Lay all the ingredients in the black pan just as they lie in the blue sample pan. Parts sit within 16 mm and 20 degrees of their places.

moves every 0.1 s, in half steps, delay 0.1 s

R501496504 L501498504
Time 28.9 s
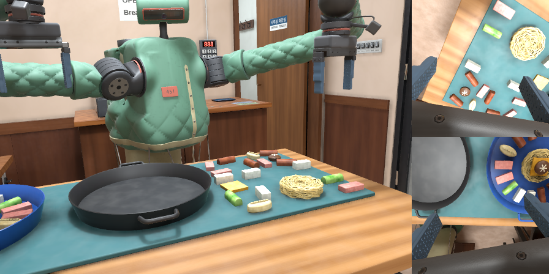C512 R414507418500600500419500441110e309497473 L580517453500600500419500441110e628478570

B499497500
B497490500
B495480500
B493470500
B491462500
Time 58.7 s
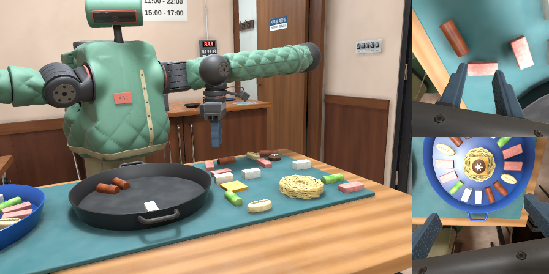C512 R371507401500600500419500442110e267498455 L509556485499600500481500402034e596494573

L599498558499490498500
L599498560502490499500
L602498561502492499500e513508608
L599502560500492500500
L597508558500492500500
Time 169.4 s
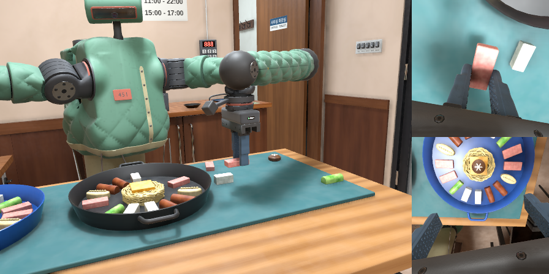C512 R371507401500600500419500442110e266497456 L517556437500600500464500593024e584500544

L393500511
L410510510
L426516510e469514457
L453520509e480510472
Re503492497 L477520506
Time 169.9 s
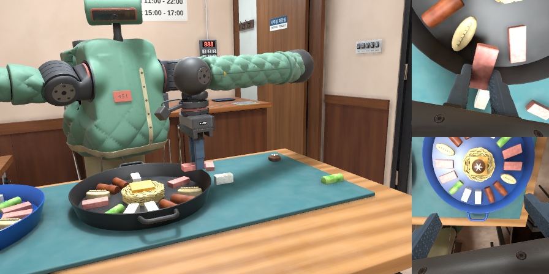C512 R371507401500600500419500442110e267497456 L492559439501600500464500593024e577502533

L495512504
hold
hold
hold
L501520502
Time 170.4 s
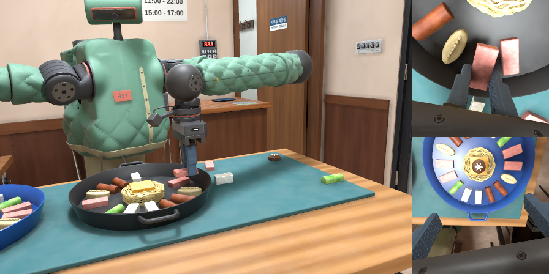C512 R371507401500600500419500442110e267497456 L489562439500600500464500593024e575502531

L501542504
L501546504
L502530501
L501516502498500501500
L499506504498500501506
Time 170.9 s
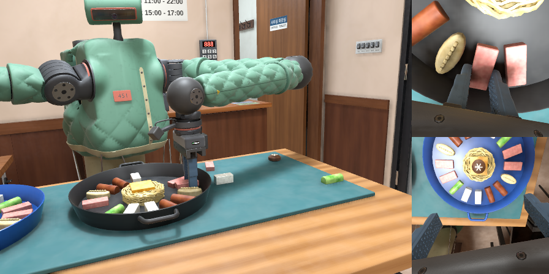C512 R371507401500600500419500442110e267497456 L489570439500600500464500593024e575507531

L499500504
hold
hold
hold
hold
L501474502
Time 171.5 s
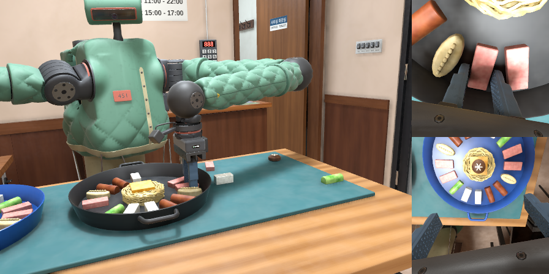C512 R371507401500600500419500442110e267497456 L489572440500600500464500593030e576508531

L503450503
L508436506
L518440512500502500504
L547454529500504500500
L578474543500506500500e542488561
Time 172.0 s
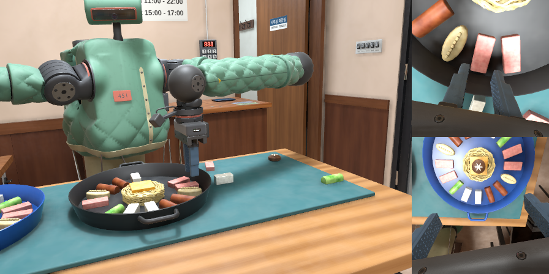C512 R371507401500600500419500442110e267497456 L490561440500600500465501594033e577503533

L597502552500506500500
L590524550501506502500
L561534535
L530532519
L508518508
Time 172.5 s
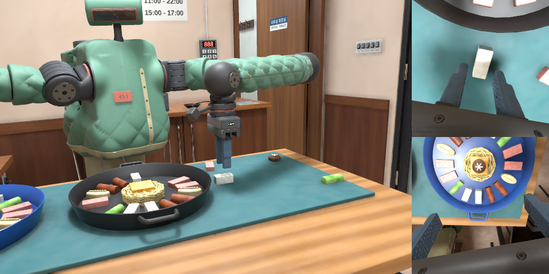C512 R371506402500600500419500442110e267497456 L511563451499600499469500595034e588504551

hold
hold
hold
hold
L501498502
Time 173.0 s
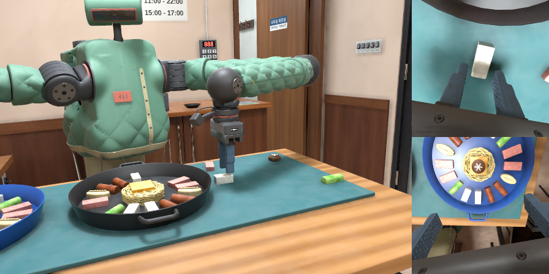C512 R371507401500600500419500442110e267497456 L512565452499600500469500595034e589506553

L501508502499500498497
L501524502499502498496
L501532504e495514491
L501528504500500500497
L501518502
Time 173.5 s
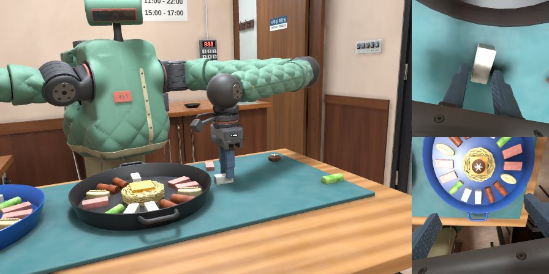C512 R371507401500600500419500442110e267497456 L512570452500600500470500595030e589507552

L501510502500500500497
hold
L499498502500500500497
hold
L501498502500500500497
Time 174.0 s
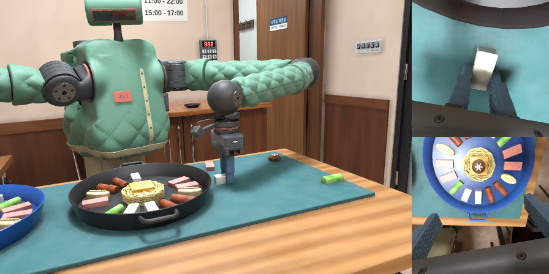C512 R371507401500600500419500442110e267497456 L512573452500600500470500595022e589508552

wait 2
L501498504500500500496
L501498504500500500509
L501494504
L501472502
L499446502
L497434503498498501500
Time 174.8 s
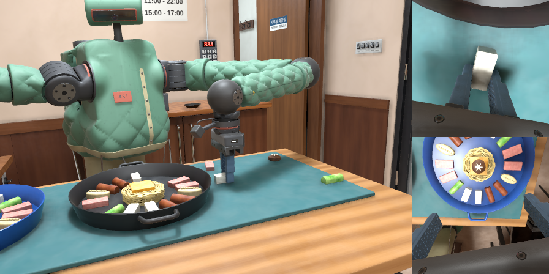C512 R371507401500600500419500442110e267497456 L512571452500600500470500595021e589508552

L493436504500496500500
L483448505500488500500
L471462506500478500500e487482477
L457478508500470500500e483490469
L448490508500464500500e480492464
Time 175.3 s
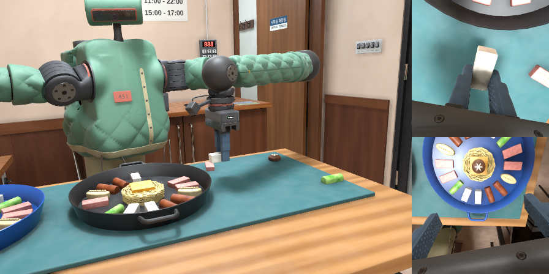C512 R371507401500600500419500442110e267497456 L509558452500600500461500592022e588501551

L443498511500460500500
L444496509501460502500
L443496511501460502500
L445498511500462500500
L442496510498462501500
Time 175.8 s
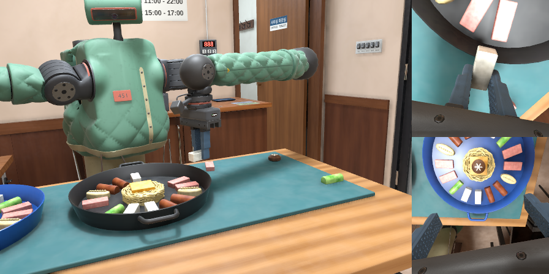C512 R371507401500600500419500442110e267497456 L494557454500600500432500573022e584499544

L444498509500460500500
L442498510500460500500e472494460
L444498509500460500500e473492462
L442496510498460501500e470498460
L445498511501460502500
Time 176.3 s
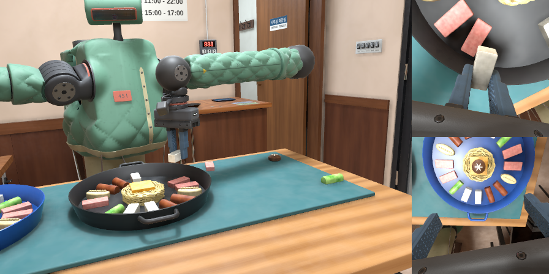C512 R371507401500600500419500442110e267497456 L479557456500600500410500544022e578498535

L445500511501462502500
L447504510500462500500
L451510509500468500500
L460516507500474500500
L477520506498482501500
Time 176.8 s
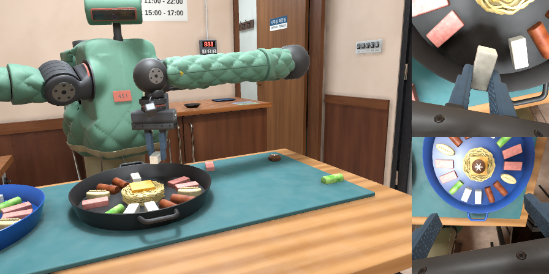C512 R371507401500600500419500442110e267497456 L465558458500600500401500512022e571498526

L489518505
L497510505
L501502502500500500500
hold
hold
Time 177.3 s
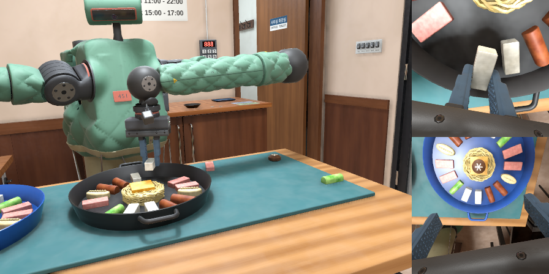C512 R371507401500600500419500442110e267497455 L462562458500600500400500503022e569500524

L499520502
L499540504
L501544504
L501530502
L501516502
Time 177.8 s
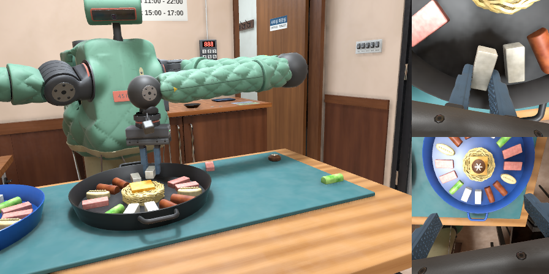C512 R371507401500600500419500442110e267497456 L462569458500600500400500503022e569505524

L499506504500500500510
L501500504500500500505
L501500502
hold
hold
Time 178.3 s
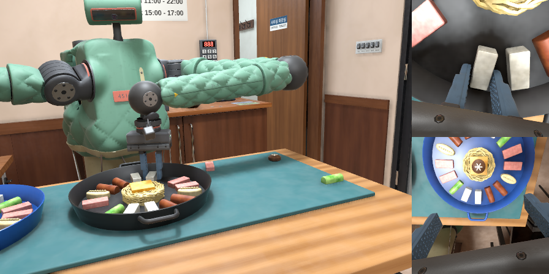C512 R371507401500600500419500442110e267497456 L462572458500600500400500503027e569506524

hold
Re503492497 L499472504e495484495
L501448504e495470495
L503438503
L510442508500498500510
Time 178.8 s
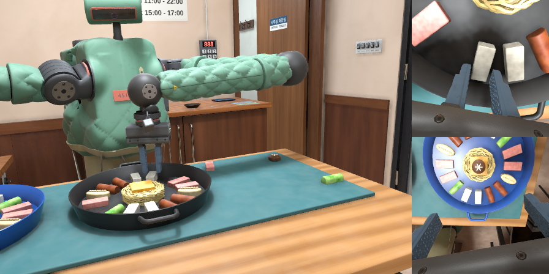C512 R371506401500600500419500442110e267496456 L462565458500600500400500503027e569503524

L528454517
L547464527500496500500
L566480538500494500500
L579490545500494500500e547498566
L584496548500494500500e552504575
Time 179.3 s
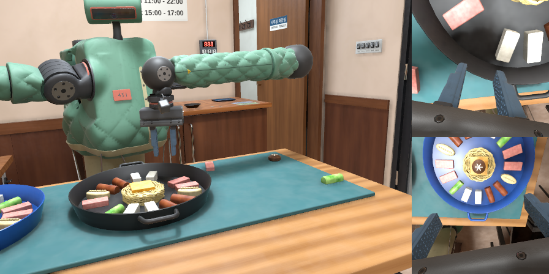C512 R371507401500600500419500442110e267496456 L473557464500600500400500500037e576498533

L584498548500494500500e551504579
L581502546500494500500e546510579
L581510546500494500500e543514580
L569522539e533520566
L558530532502496499500e525518553
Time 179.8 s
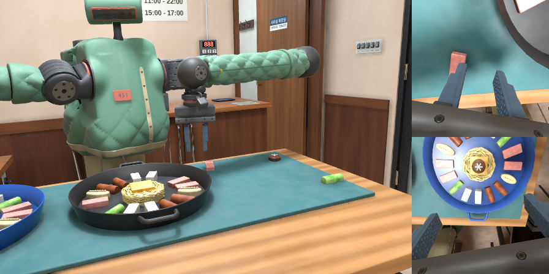C512 R371507401500600500419500442110e266497456 L494558476500600500400500495037e590498555

L537534523
L518530512
L504518505
hold
hold
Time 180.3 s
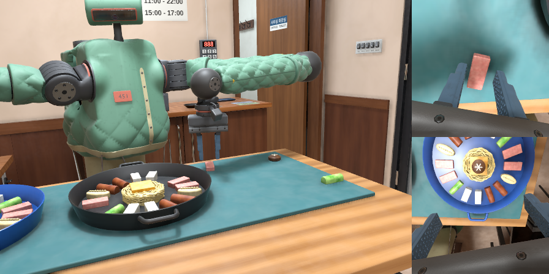C512 R371507401500600500419500442110e267497456 L501566479500600501400500494037e594502564

hold
L501516504498500501497
L501532504498500501496
L501534502
L501524502500500500497
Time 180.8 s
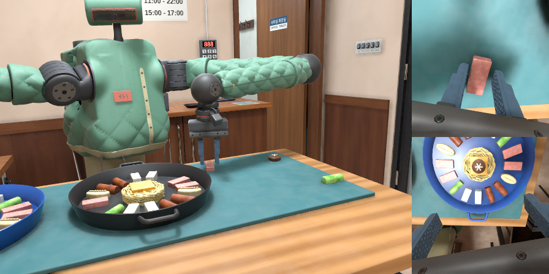C512 R371507401500600500419500442110e267497456 L501570480500600500400500494033e594505564

L501512502
L499504502500500500497
L499500502
L501500504500500500497
hold
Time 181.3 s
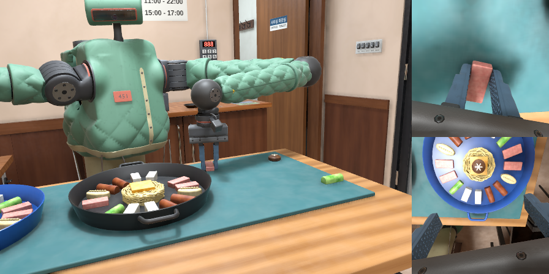C512 R371507401500600500419500442110e267497456 L501573479500600500400500494025e594507564

hold
hold
L501474502
L501446502
L498432499e495462491
L492436494500502500500
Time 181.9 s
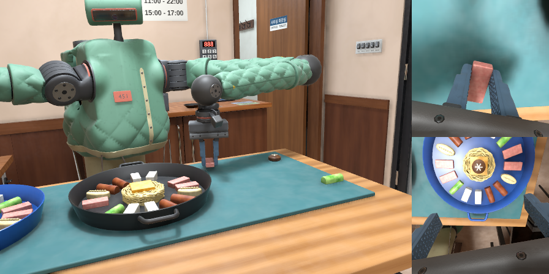C512 R371507401500600500419500442110e267497456 L501568479500600500400500494025e594505564

L477448477500510500500
L462460459500516500500
L446478440500522500500
L437492428500526500500
L431498423498528501500e444500401
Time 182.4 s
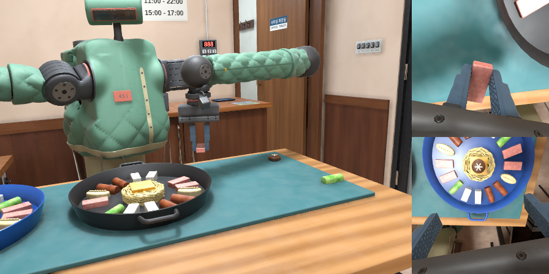C512 R371507401500600500419500442110e267497456 L493557471500600500400500504025e589498553

L432496425498528501500
L434496425498528501500
L431498423498528501500
L431496423498528501500
L431496423498528501500e428502418
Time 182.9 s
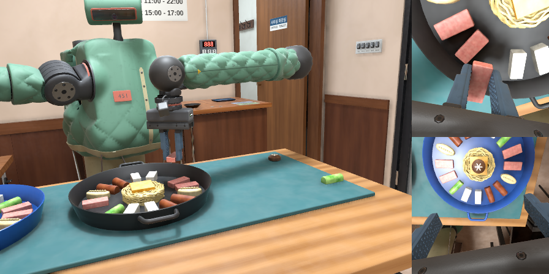C512 R371507401500600500419500442110e267497456 L475557450500600500404500529025e573498529

L433496423498528501500
L431496422498528499500
L431498423498528499500
L431496423498528501500e414508430
L433498423498528501500e411508433
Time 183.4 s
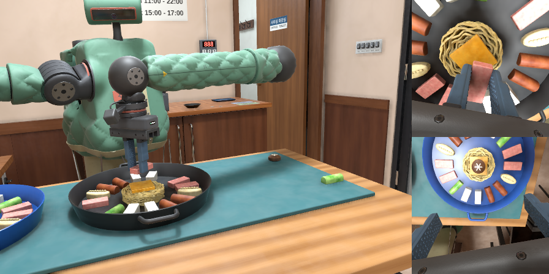C512 R371507401500600500419500442110e267497456 L457557429500600500415500553025e554499510

L436502424498528501500e410510438
L443510435498524501500e417514446
L455516448498518501500
L473518470498512501500
L488516487
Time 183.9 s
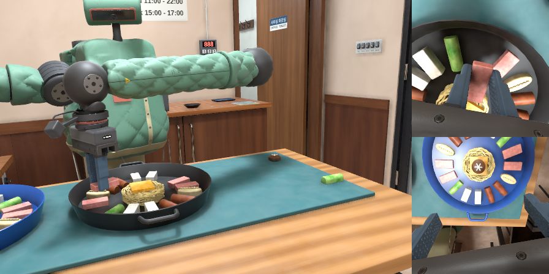C512 R371507401500600500419500442110e267497455 L441559411500600501429499570025e535500496

L499510498498502499500
hold
hold
hold
L499520502
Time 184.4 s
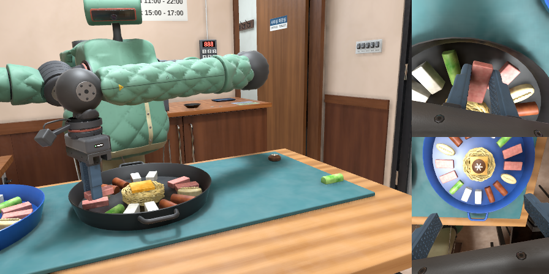C512 R371507401500600500419500442110e267497455 L440562408500600500431500572025e532502495

L499542504
L501544504
L502528501
L501514502
L499506504501500502505
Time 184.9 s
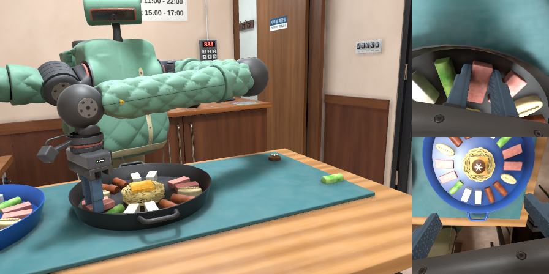C512 R371507401500600500419500442110e267497455 L439570408500600500431500572025e532507495

hold
L501498502
L501498502
hold
hold
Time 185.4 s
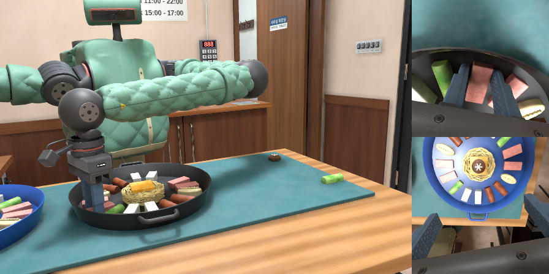C512 R371507401500600500419500442110e267497455 L439572408500600500431500572030e532508495

hold
L501472502
L501448504e488476493
L505438505e493470496
L512442507500500500503e495474497
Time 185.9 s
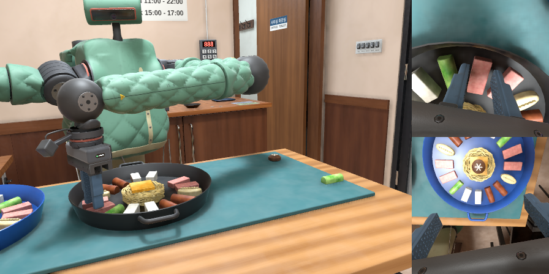C512 R371507401500600500419500442110e267496456 L439565408500600500431500572030e533505495

L534454511500502500500
L561462517500506500500
L587476524500506500500
L602490530500508500500e563500541
L608498532500508500500
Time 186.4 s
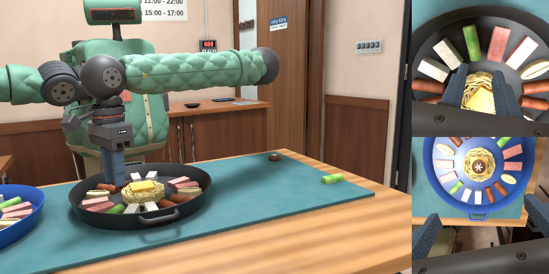C512 R371507401500600500419500442110e267496455 L454557412500600500434500575033e542500500

L608496531500508500500
L608498531500508500500
L610498530500510500500e560504554
L610498532500510500500
L608496531499508498500
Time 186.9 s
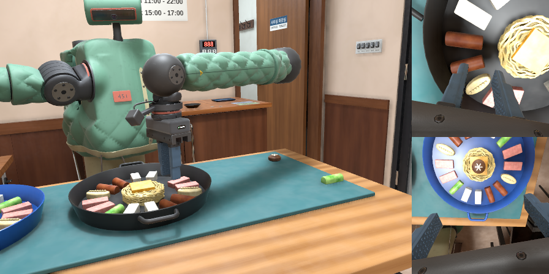C512 R371507401500600500419500442110e267497456 L482557419499600500440500580033e561500516

L610494530499508498500
L606496531502508499500e546504554
L608498532502508499500e544504554
L610498530500508500500e543504557
L608498531500508500500
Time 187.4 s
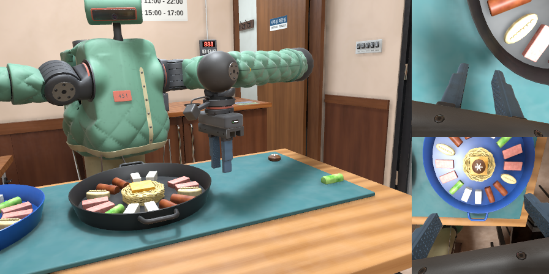C512 R371506401500600500419500442110e267497456 L510557427500600500446500584033e576500533

L610496530500508500500
L610496530500508500500
L606498531500510500500e528502548
L606498531500510500500
L606496531499508498500
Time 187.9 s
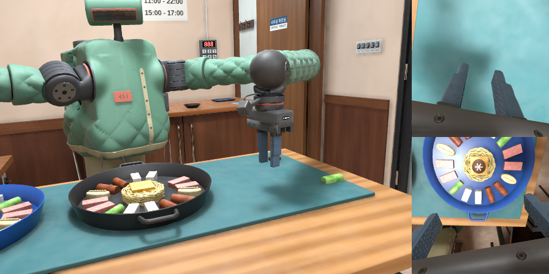C512 R371507401500600500419500442110e267497456 L539557434499600500454500589033e587501550

L608496531499508498500
L608498531500508500500e519504540
L610502532500508500500e518502543
L606508531500508500500
L592524527500508500500
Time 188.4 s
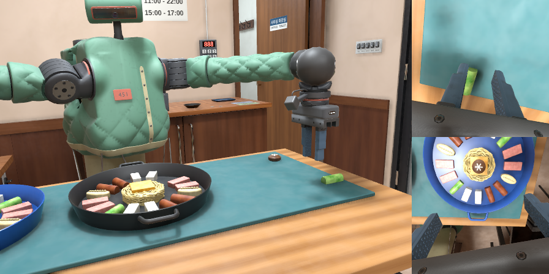C512 R371507401500600500419500442110e266496456 L567557442500600500460500592033e594501565

L572526520
L546536516499504498500
L523532508
L507516502
hold
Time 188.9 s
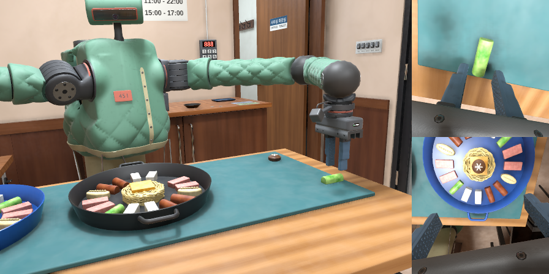C512 R371507401500600500419500442110e266497456 L581565445500600500464500593033e597506571

hold
L501516504500500500497e496504485
L501534504500500500496
L501536504
L501524502500500500497
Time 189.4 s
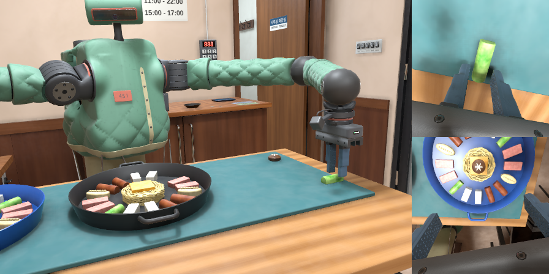C512 R371507401500600500419500442110e266497456 L581570445500600500464500593029e597507571

L501510502
L499502502498500501497
L499500502
L501500502500500500497
hold
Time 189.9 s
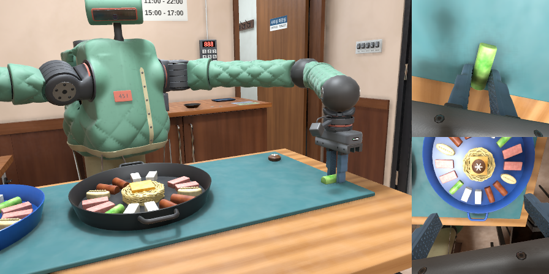C512 R371507401500600500419500442110e266497456 L581573445500600500464500593020e597509571

L501498502500500500497
hold
hold
L501472504
L499446504
L497430503500498500500
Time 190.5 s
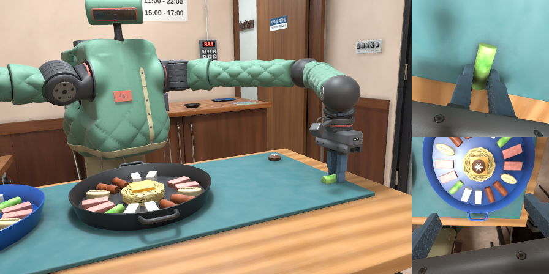C512 R371507401500600500419500442110e266497456 L581572445500600500464500593019e597508571

L486434504500496500500e496474486
Re507486494 L466446505500492500500e494478485
L440460508500488500500e494482485
L416484513500484500500
L401486511500480500500
